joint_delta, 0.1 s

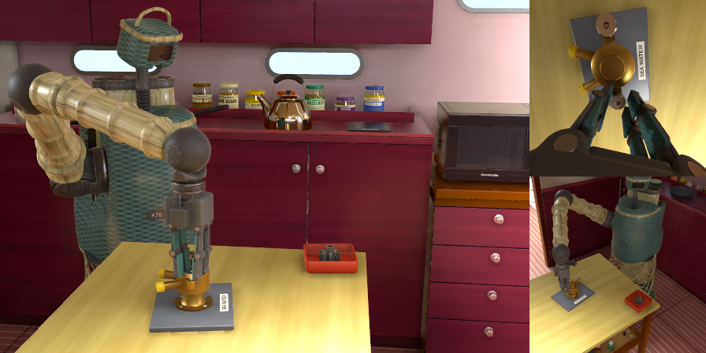R joints 128 13 45 70 138 77 76, 885 -53 114, 0 0 -100, 64 77 0, 27. Torso joints 399. Base. Camera 2112 -327 610, -92 32 -24, 33 94 0

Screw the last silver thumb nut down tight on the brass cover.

R482517544499457521246509 T499 B500500500
